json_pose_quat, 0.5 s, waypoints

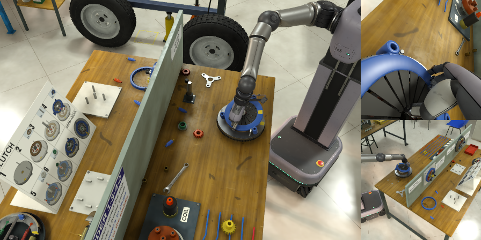R 607 -178 66, -29 -5 -96, 95 14 -29, 26, tips 16 19 97, 13 74 101, 5 41 59, -8 36 47. Base. Camera 1463 281 1244, -46 -43 -78, -69 73 0
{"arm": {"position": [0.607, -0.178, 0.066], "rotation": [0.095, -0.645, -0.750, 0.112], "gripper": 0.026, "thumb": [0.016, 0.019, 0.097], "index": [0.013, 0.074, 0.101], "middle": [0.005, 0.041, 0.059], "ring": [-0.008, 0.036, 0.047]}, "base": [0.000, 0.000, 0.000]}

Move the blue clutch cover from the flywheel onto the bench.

{"arm": {"position": [0.609, -0.177, 0.083], "rotation": [0.102, -0.648, -0.746, 0.115], "gripper": 0.011, "thumb": [0.016, 0.037, 0.088], "index": [0.017, 0.039, 0.091], "middle": [0.005, 0.041, 0.057], "ring": [-0.008, 0.037, 0.047]}}
